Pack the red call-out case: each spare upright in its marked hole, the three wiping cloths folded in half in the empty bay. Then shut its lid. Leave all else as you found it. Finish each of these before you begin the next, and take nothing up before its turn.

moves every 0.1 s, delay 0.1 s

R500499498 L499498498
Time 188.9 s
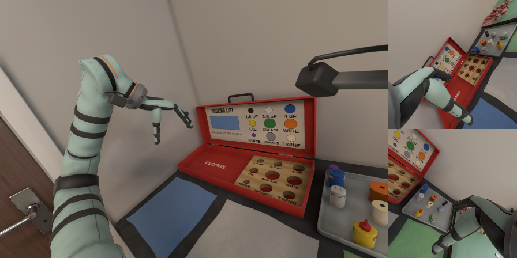C520 R547542278500600500586500551081t513490603i518589604m503590605e556499197 L472535342500600500414500450081t513510603i518411604m503410605e404546325 E561511

E492510
E474535
R499498499 E451567
E432592
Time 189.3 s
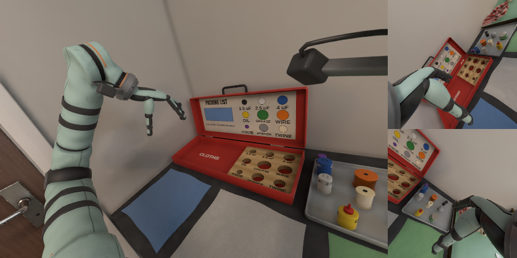C525 R544540281500600500583500556081t513490603i518589604m503590605e559497201 L465533340500600500417500444081t513510603i518411604m503410605e398544319 E557516

E427598
E438584
E460554
hold
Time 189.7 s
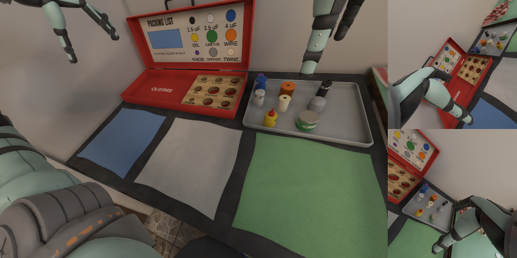C552 R528529296500600500563500577081t513490603i518589604m503590605e565486223 L436522329500600500437500423081t513510603i518411604m503410605e377533290 E540539

hold
hold
hold
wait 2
R504498496
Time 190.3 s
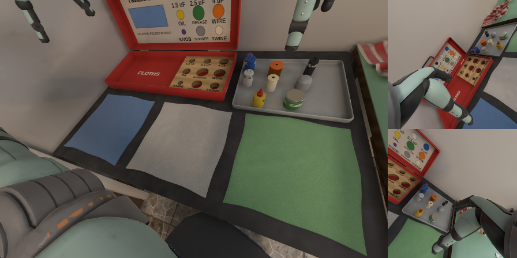C555 R526528298500600500560500580081t513490603i518589604m503590605e566485226 L432521327500600500440500420081t513510603i518411604m503410605e375532286 E538542

R508499493500499500500
R513499490500498500500
R518499487500497500500
R523499484500497500500
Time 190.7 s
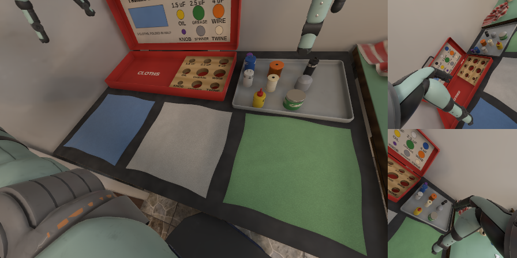C555 R529528296500600500559500581081t513490603i518589604m503590605e569485224 L432521327500600500440500420081t513510603i518411604m503410605e375532285 E538542

R526499482500497500500
R529499480500496500500
R531500479500496500500
R531500478499496500500
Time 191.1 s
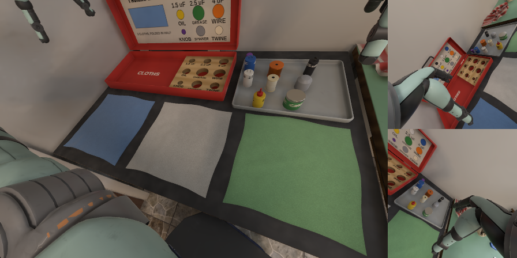C555 R540528289500600501554500584081t513490603i518589604m503590605e581487215 L432521327500600500440500420081t513510603i518411604m503410605e375532286 E538542

R531499478499496500500
R532499478500496500500
R532499478500496500500
R532500478499496499500
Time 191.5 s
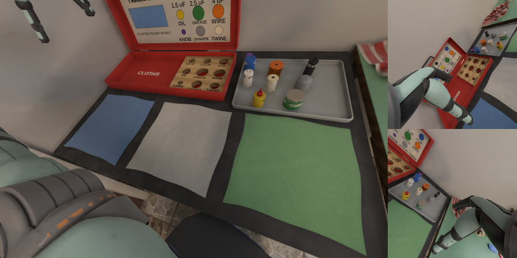C555 R554529279499600501548500588081t513490603i518589604m503590605e592491201 L432521327500600500440500420081t513510603i518411604m503410605e375532286 E538542

R532500478499495499500
R531499479500495500500
R531499479500496500500
R530499479500497500500
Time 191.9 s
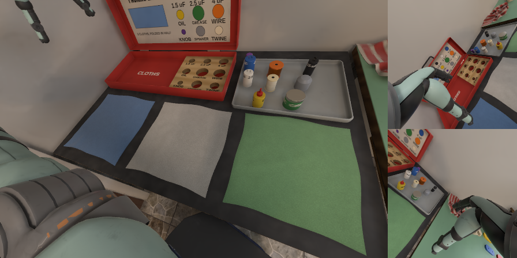C555 R568529270500600501542500591081t513490603i518589604m503590605e599498186 L432521327500600500440500420081t513510603i518411604m503410605e375532286 E538542

R527500481499497500500
R523500484499497500500
R519499486500497499500
R514499490500498499500
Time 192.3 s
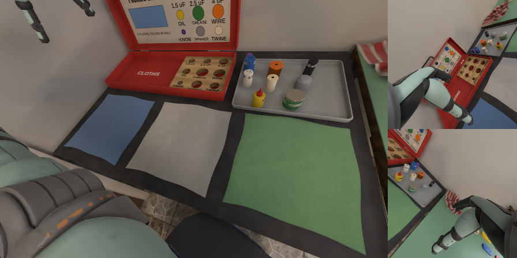C555 R580530262499600500537500593081t513490603i518589604m503590605e603505175 L432521327500600500440500420081t513510603i518411604m503410605e375532286 E538542

R509499493 L500498499
hold
hold
R500498499
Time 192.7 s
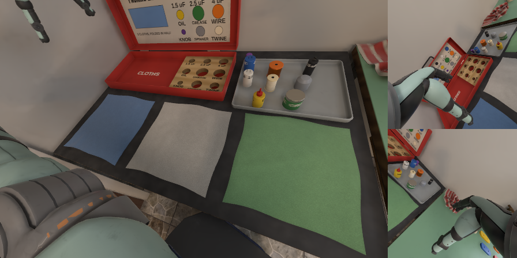C555 R585530259500600500535500594081t513490603i518589604m503590605e603507170 L432521327500600500440500420081t513510603i518411604m503410605e375532286 E538542

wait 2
L500499499
L499499501500499499500
L497499504501499497500
L495500507501499496500e500510504
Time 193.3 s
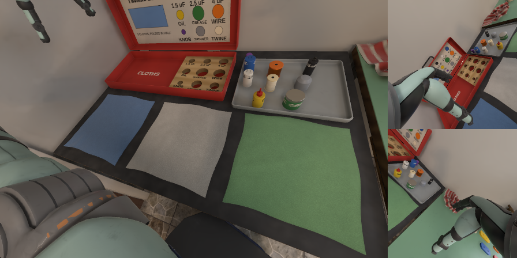C555 R585530259500600500535500594081t513490603i518589604m503590605e603507171 L431521328500600500441500420081t513510603i518411604m503410605e375532286 E538542

L494501510501498495500e501512506
L494502513501498494500e501511505
L494503516501497493500e502514507
L494505519501497492500e504517510
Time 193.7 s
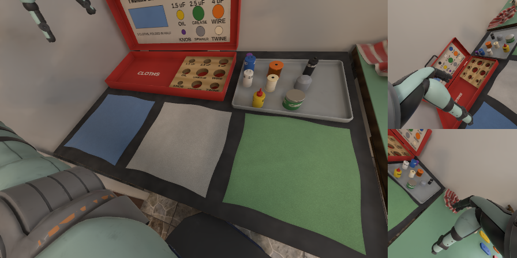C555 R585530259500600500535500594081t513490603i518589604m503590605e603507170 L430522333508600501442505418081t513510603i518411604m503410605e375537287 E538542

L495507522501498492500e506519513
L497508526501498491500e507521514
L500510528501498491500e509521516
Re500500502 L504512530501498491500e512522518
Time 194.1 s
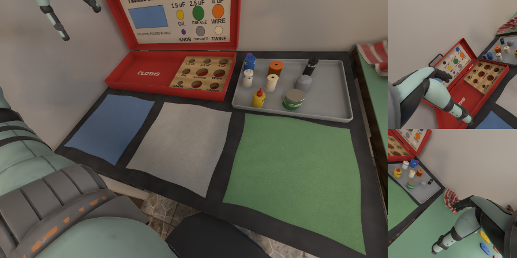C555 R585530259500600500535500594081t513490603i518589604m503590605e603507170 L428526343521598502447513416081t513510603i518411604m503410605e377545292 E538542

L510513533501499491500e517522522
L516513535501500492500e520519524
L523512536501502493500e524517526
L530512535502502493500e529518528
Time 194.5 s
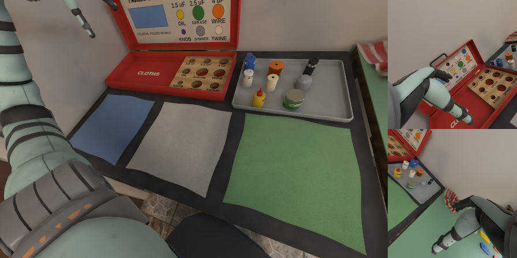C555 R585530259500600500535500594081t513490603i518589604m503590605e603507170 L433532359534594502450520416081t513510603i518411604m503410605e384554301 E538542

R500499498 L540513534501503494500e533516529
L552516532499505495500e539514530
L566522527495507495500e545513531
L581526519492510496500e550510529
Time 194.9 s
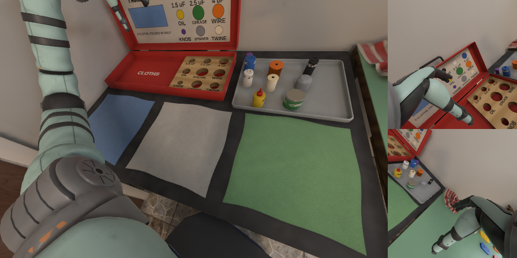C555 R585530259500600500535500594081t513490603i518589604m503590605e603507170 L451539374542591498447523419081t513510603i518411604m503410605e398560314 E538542

L592527508492512498500e555507527
L597522496493512500500e558502523
L598517485494513502500e559496520
L596511477497513505500e560488516
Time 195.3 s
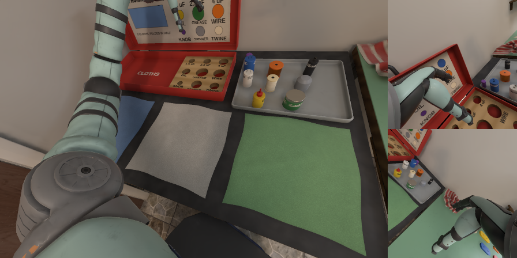C555 R585530259500600500535500594081t513490603i518589604m503590605e603507170 L490551378541589479433513427081t513510603i518411604m503410605e421561325 E538542

L590506471501512507500e558484511
L581501468504511507500e554479505
L572499466506509508500e550476501
L562496466508508508500e546473498
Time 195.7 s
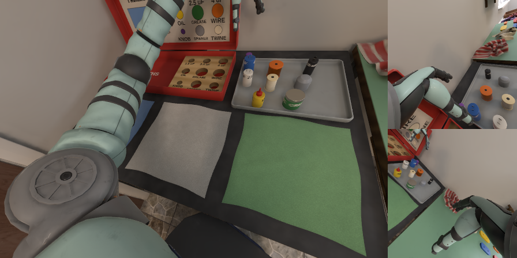C555 R584530259500600500535500594081t513490603i518589604m503590605e602507170 L529555367525592472419504441081t513510603i518411604m503410605e446553330 E538542

L552495469509507508500e541474495
L543493473510505507500e537473493
L535492477510504507500e532476490
L527492480510503506500e527478490
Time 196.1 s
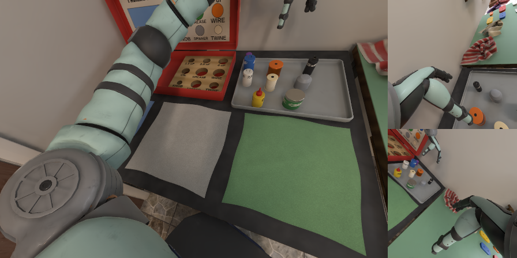C555 R584530259500600500535500594081t513490603i518589604m503590605e602507170 L552553354510598482413500450081t513510603i518411604m503410605e464540328 E538542

L521493484509502504500e521482491
R499498500500499500500 L515492489508501503500e516486491
R499498500 L510493492506501503500e512489492
L506495494504501502500
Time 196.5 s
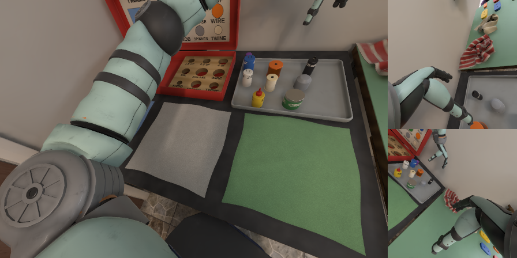C555 R584530259500600500535500594081t513490603i518589604m503590605e602507170 L563551348501600496412499453081t513510603i518411604m503410605e473532324 E538542

hold
hold
hold
hold
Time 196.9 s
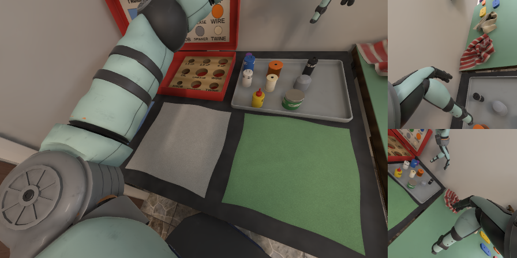C555 R584530259500600500534500594081t513490603i518589604m503590605e602507170 L565550346499600500411499454081t513510603i518411604m503410605e475530323 E538542

hold
hold
L498498499
L497497498
hold
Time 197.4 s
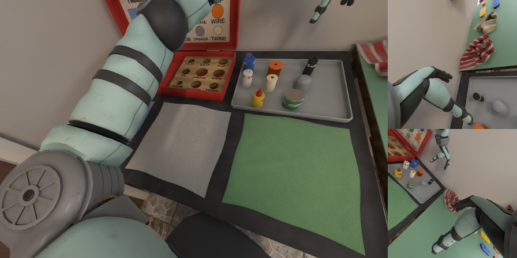C555 R584530259500600500534500594081t513490603i518589604m503590605e602507170 L564550346500600500411499454081t513510603i518411604m503410605e475530323 E538542

hold
hold
L500501500t500496501i500504501m500504500
L500504500t500490501i500510501m500510500
L501507500t500489501i500512501m500512500
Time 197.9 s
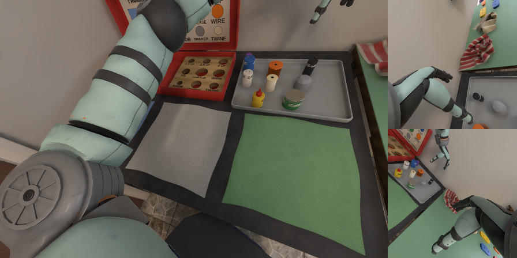C555 R584530259500600500534500594081t513490603i518589604m503590605e602507170 L564551346500600500411499454081t513508604i518414605m503413605e475530323 E538542

L502511501t500488500i500512500m500512500
L503514502t500489500i500511500m500512500
L504516502t500496500i500501500m500504500
L504518502t500488500i500507500m500505500
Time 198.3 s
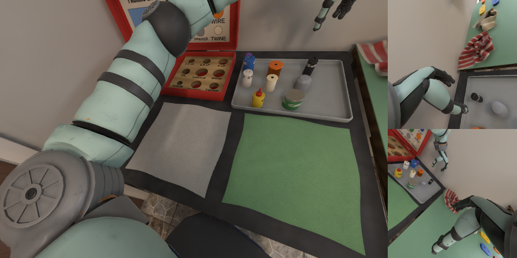C555 R584530259500600500534500594081t513490603i518589604m503590605e602507170 L566556347500600499411499454052t513493605i518429606m503428605e475533323 E538542

L504519501t500498500i500502500m500502500
L504518502t500497500i500503500m500504500
L504519502t500490498i500506499m500505499
L503519501t502476495i500515497m500509498
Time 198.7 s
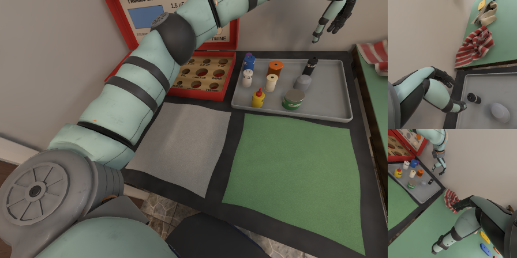C555 R584530259500600500534500594081t513490603i518589604m503590605e602507170 L569565348499600499411499454044t513488605i518432606m504432605e477537323 E538542

L502519501t500497500i500503500m500502500
L501519501t499510501i500495501m500498501
L500520500t499514502i500492501m500496501
L500519499
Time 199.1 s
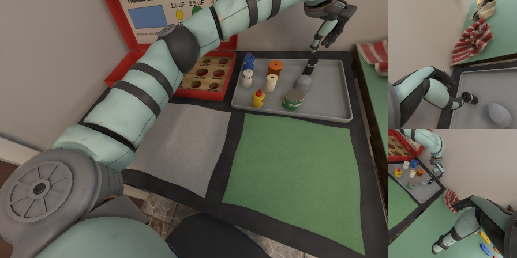C555 R584530259500600500534500594081t513490603i518589604m503590605e602507170 L570575349499600499411499454035t513483604i518436605m504435605e478542323 E538542

L499518499
L499515499
L499512499
L499508499
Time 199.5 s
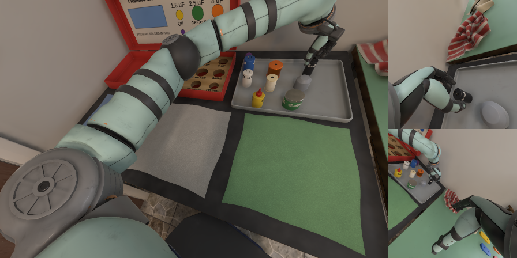C555 R584530259500600500534500594081t513490603i518589604m503590605e602507170 L570583349500600500411499454042t513488604i518434605m504433605e478547323 E538542

L498505500
hold
hold
L499498499
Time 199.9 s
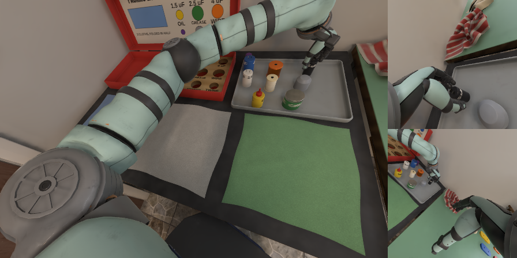C555 R584530259500600500534500594081t513490603i518589604m503590605e602507170 L571586349500600500411499454042t513488605i518434605m504433605e477549323 E538542

hold
Lt500496500i500503500m500503500
Lt500494500i500505500m500505500
Lt500494500i500505500m500505500
Lt500495500i500505500m500505500
Lt500496500i500505500m500505500
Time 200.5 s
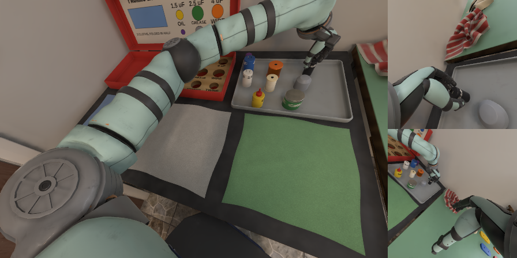C555 R584530259500600500534500594081t513490603i518589604m503590605e602507170 L571586349500600500411499454031t513482605i518439605m504438605e477549323 E538542

Lt500496500i500505500m500505500
Lt500496500i500505500m500505500
Lt500496500i500505500m500505500
Lt500498500i500503500m500505500
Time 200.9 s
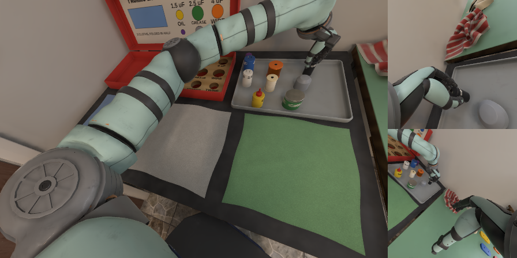C555 R584530259500600500534500594081t513490603i518589604m503590605e602507170 L571586349500600500411499454021t513478605i518445606m504445605e477549323 E538542

Lt500497499m500501499
Lt501490498i500505499m500501499
Lt501484495i500509497m500503498
Lt501483495i499510496m500505498
Lt501486496i499510497m500506498
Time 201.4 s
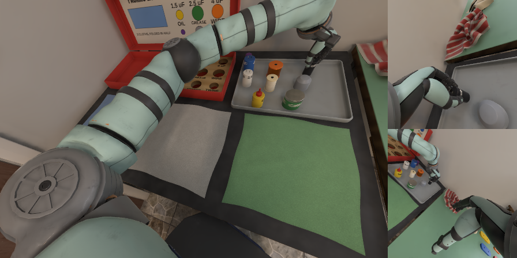C555 R584530259500600500534500594081t513490603i518589604m503590605e602507170 L571586349500600500411499454019t513477604i518445606m503445605e477549323 E538542

Lt501489497i499508498m500505499
hold
hold
L498496499
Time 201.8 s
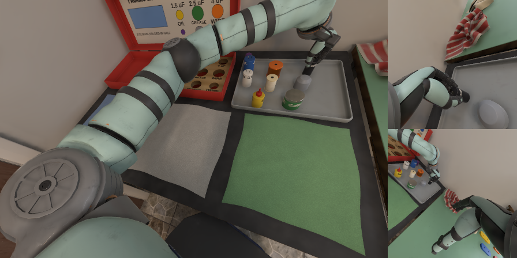C555 R584530259500600500534500594081t513490603i518589604m503590605e602507170 L571586349500600500411499454018t513476604i518445605m503445605e477549323 E538542

L498492499
L499487499
L499484499e503490499
L499479499
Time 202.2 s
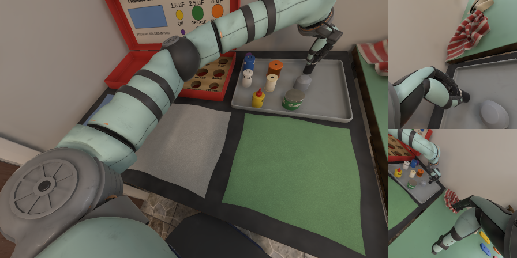C555 R584530259500600500534500594081t513490603i518589604m503590605e602507170 L570583349500600500411499454018t513476604i518445605m503446605e477548323 E538542

L498476499
L496472500
L492471502
L483475507
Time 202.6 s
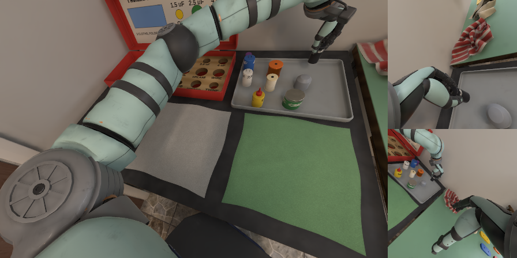C555 R584529259500600500534500594081t513490603i518589604m503590605e602507170 L570573349500600500411500454018t513476604i518446605m503446605e477541323 E538542

L474480510
L467489513
L463496515t501487497i500510497m501505498
L462498515500500500500t501486496i500511497m501506498
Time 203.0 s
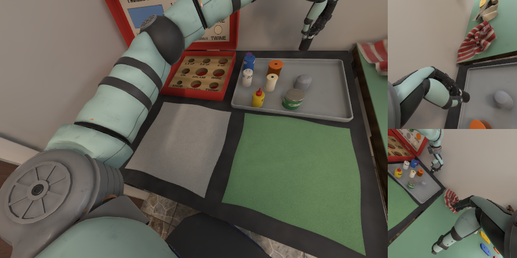C555 R584530259500600500534500594081t513490603i518589604m503590605e602507170 L560565354500600500411500454018t513476604i518446605m503446605e469538327 E538542

L462498515t501484495i499511496m501506497
L462499515
L462499515
L462498515t502483495m500506498
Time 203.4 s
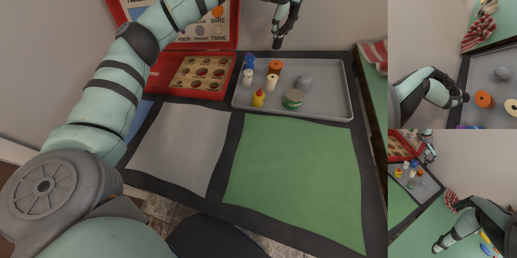C555 R584529259500600500534500594081t513490603i518589604m503590605e602507170 L544565361500600500411500454018t512477604i518446605m504446605e454539330 E538542

L462498516
L462499516
L462499515t502488497i500507498m500504499
L462498515e476497497
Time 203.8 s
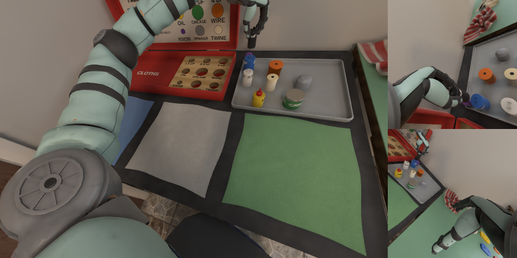C555 R584529259500600500534500594081t513490603i518589604m503590605e603507170 L527565368500600500411500454018t512477604i517446605m503446605e440540330 E538542

L462498515
L462499515t501488497
R499499499 L463499515
L463498515
